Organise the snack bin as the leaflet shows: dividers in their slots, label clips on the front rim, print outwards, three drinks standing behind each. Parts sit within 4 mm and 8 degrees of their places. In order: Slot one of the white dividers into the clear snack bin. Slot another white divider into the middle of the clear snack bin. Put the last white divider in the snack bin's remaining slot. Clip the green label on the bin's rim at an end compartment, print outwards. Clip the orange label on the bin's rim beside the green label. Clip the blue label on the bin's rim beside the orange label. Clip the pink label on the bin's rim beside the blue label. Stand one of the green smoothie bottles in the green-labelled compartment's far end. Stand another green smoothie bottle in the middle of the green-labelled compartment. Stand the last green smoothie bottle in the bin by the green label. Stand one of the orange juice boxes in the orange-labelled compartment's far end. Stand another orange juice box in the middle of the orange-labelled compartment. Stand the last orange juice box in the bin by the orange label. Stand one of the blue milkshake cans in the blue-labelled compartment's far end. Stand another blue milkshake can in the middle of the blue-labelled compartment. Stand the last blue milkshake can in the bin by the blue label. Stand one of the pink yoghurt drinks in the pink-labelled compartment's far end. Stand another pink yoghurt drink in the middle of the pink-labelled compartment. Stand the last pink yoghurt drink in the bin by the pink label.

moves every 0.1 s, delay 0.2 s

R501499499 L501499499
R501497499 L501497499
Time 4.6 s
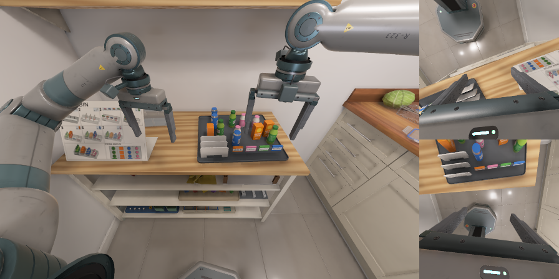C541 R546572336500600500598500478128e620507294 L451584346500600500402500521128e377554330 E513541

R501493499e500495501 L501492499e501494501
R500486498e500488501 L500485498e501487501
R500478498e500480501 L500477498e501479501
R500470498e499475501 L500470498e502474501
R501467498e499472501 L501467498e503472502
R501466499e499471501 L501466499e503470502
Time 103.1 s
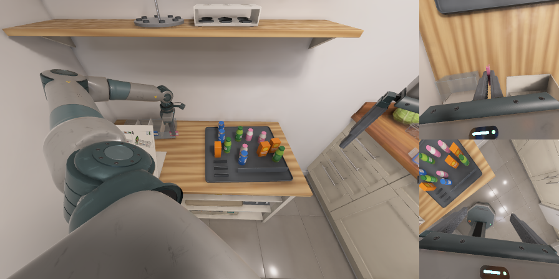C547 R597569296500600500571500429128e637505220 L441657409500600500507500400008e387554353 E545547

L479500514
L490499506
hold
hold
L500499499500500500500
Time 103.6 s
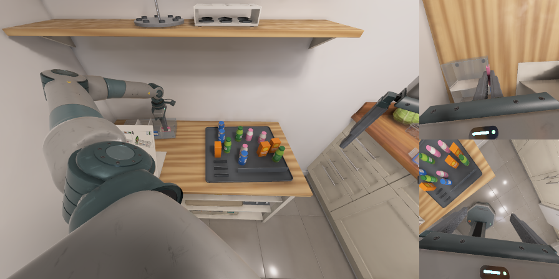C547 R597569296500600500571500429128e637505220 L428658419500600500508500400008e387554353 E545547

hold
hold
hold
hold
hold
L500498498
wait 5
L501502499
L501506499
L501510499
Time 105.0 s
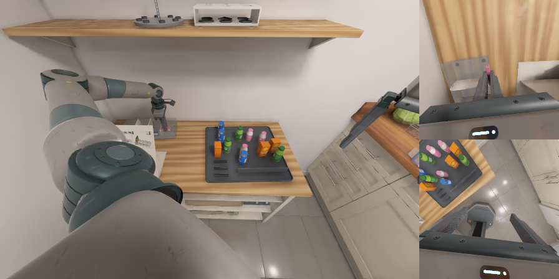C547 R597569296500600500571500429128e637505220 L428658419499600500508500400008e387554353 E545547

L500511499500500499500
L500512499
L500512499
L500512499500500500500
L500511498
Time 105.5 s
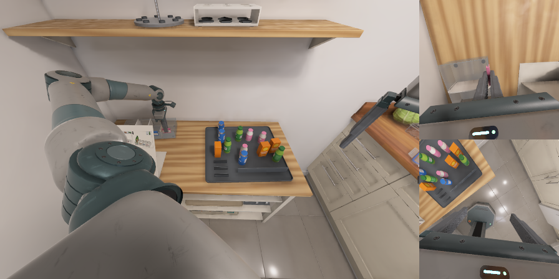C547 R597569296500600500571500429128e637505220 L428662419500600500508500400008e388556354 E545547

L500507498
hold
hold
L500499499
hold
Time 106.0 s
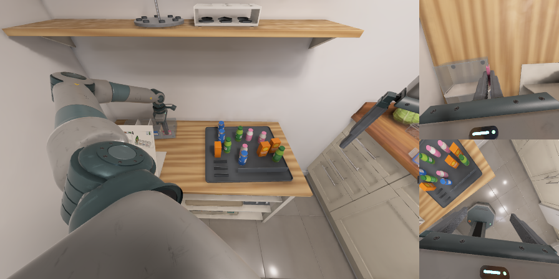C547 R597569296500600500571500429128e637505220 L428666419500600500508500400008e390557355 E545547

hold
L500499499500500500522
hold
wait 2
L501497498
L501488498
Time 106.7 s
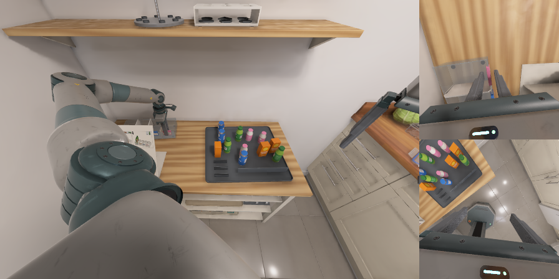C547 R597569296500600500571500429128e637505220 L428667419500600500508500400030e390557355 E545547

L502477498
L511466496500500499500
L523461492500500498500
L542468487501500496500
L557478482501500494500
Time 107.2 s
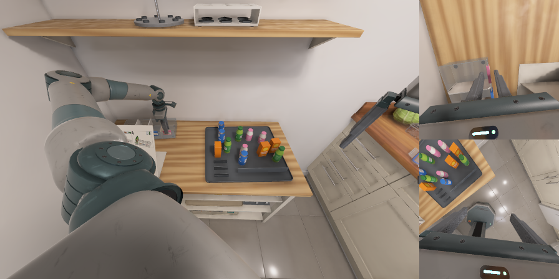C547 R597569296500600500571500429128e637505220 L430660418501600500508500400030e388556353 E545547

L567487479500500493500
L571491478500500493537
L572492478500500493500
L571493478501500493500
L572492478501500492500e520512517
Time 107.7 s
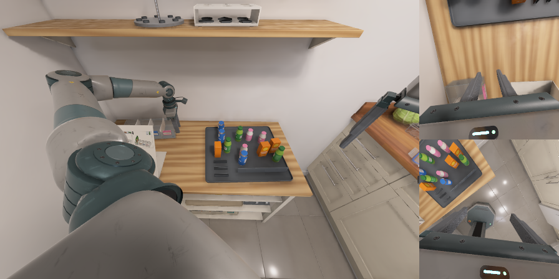C547 R597569296500600500571500429128e636505220 L453653412508600501508500400060e389556355 E545547

L572492478501500492500e523511518
L573492477500500492500
L572492478500500492500
L572492478500500492500
L572492478501500492500
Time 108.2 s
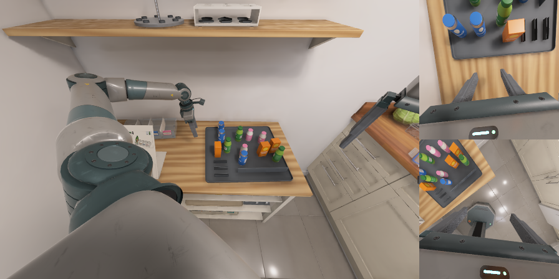C547 R597569296500600500571500429128e636505220 L484650403519598502509500400067e399561362 E545547

L572492477501500492500
L572492477501500493500
L569493478500500493500
L565493479500500493500
L554494483500500494500e535510514
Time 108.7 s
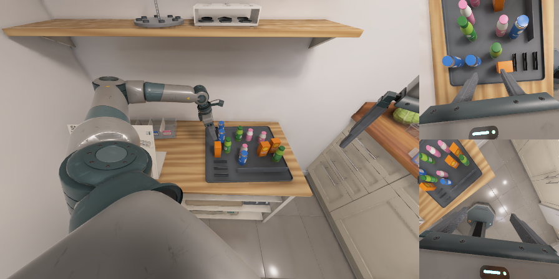C547 R597569296500600500571500429128e636504220 L510647396527596503509500400067e410566368 E545547

L541495487501500495500
L525496491
hold
hold
hold
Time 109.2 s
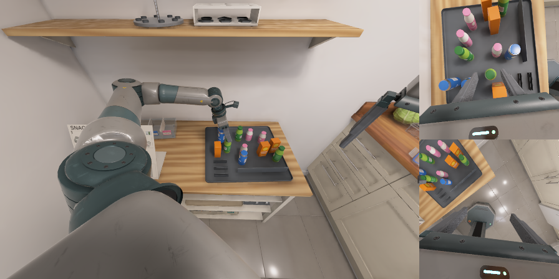C547 R597569296500600500571500429128e636504220 L528646390534594503509500400067e422570373 E545547

hold
hold
L500507498
L500516498
L500528497
L500536498
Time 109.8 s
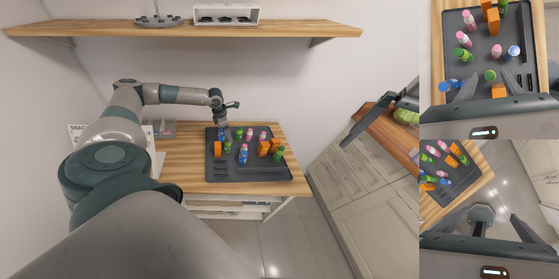C547 R597569296500600500571500429128e636504220 L528647390534594503509500400067e422570373 E545547

L500537498
L500535499
L499528499
L499521499
L500512498
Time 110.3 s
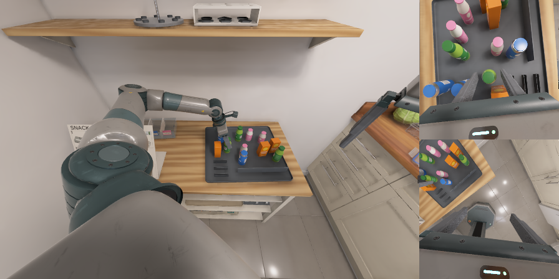C547 R597569296500600500571500429128e636504220 L528662390534594503509500400067e424576373 E545547

L500506498
hold
L500500499500500500460
L500499499500501500460
L500498499500501500460
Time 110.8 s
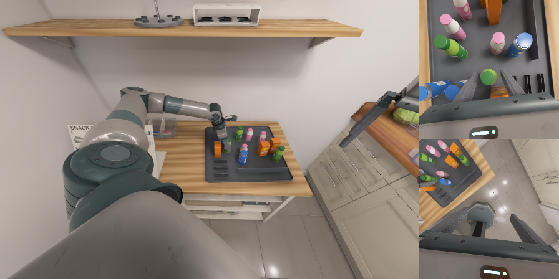C547 R597569296500600500571500429128e636504220 L528665390534594503509500400061e425578373 E545547

L500498498500500500490
L500498498500500500490
L500498498500500500490
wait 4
L500487499
L500473499
L500454499
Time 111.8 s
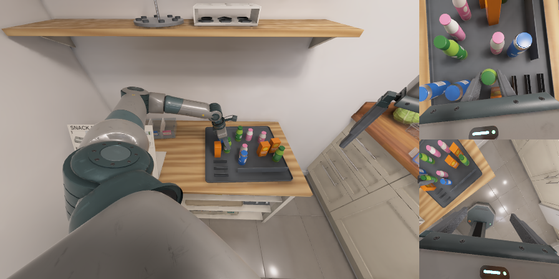C547 R597569296500600500571500429128e636504220 L528665390534594502508500400042e425578373 E545547

L499439499
L495430500e490474501
L487429503500499500500e486471499
L470442509500493500500
L452461515500486500500
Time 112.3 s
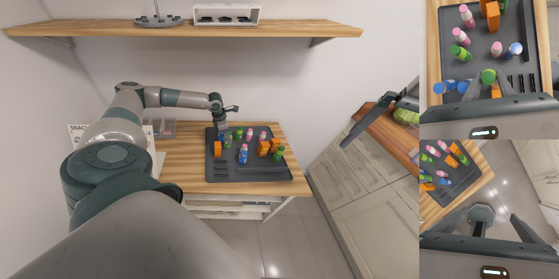C547 R597569296500600500571500429128e636504220 L527646390534594503508500400042e421569373 E545547

L437480519500481500500
L430491522500480500500
L427497523500480500500
L426500523500480500500
L425500524500480501500
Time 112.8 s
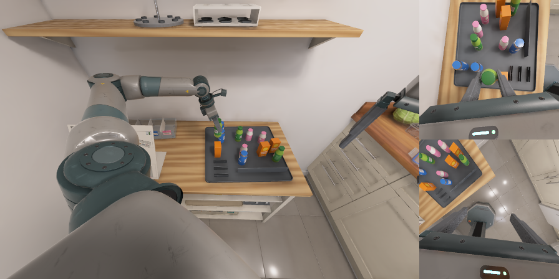C547 R597569296500600500571500429128e636505220 L507634397533594509528500404042e402560364 E545547

L425501524500480501500
L425500524500480501500
L424501523500480501500
L424501523501480501500e470483470
L424501523501480500500e474485471
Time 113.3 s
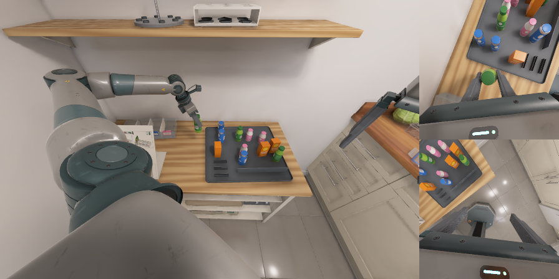C547 R597569296500600500571500429128e636505220 L481634406530594517550499414042e388554354 E545547

L425500523501479500500e477488473
L424500523500479500500
L424500523500479501500
L424501523500480501500
L424500523501480501500
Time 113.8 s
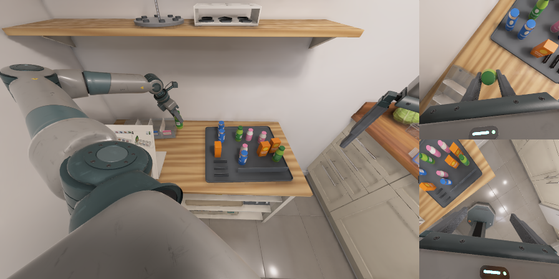C547 R597569296500600500571500429128e637505220 L451635416524594524572500431042e377547341 E545547

L424500523501480501500
L424500523501480500500e492497488
L423500523501480500500e495499493
L424500523501480500500e497503497
L424501522501480501500e500502501
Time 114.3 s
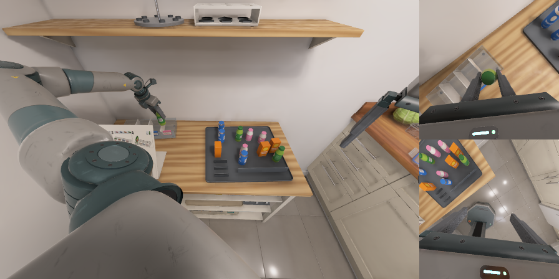C547 R597569296500600500571500429128e637505220 L418636427515594530590500456042e372543334 E545547

L424501522501480501500e501505502
L423500522500479501500
L424500522500479501500
L424500522500479501500
L427504521501480501500
